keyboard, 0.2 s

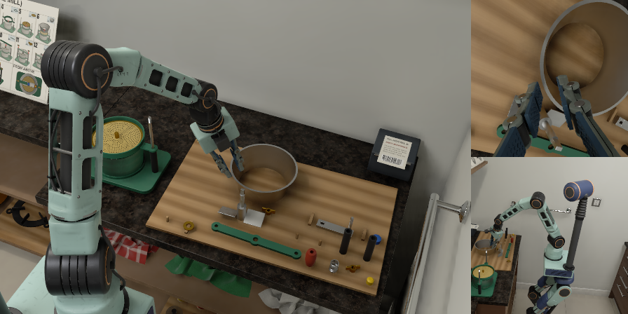R 17 1071 1032, 29 95 13, 86 -32 40, 23. Base. Camera 2013, 2 71 71, 100 -2 0

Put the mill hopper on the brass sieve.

> f1
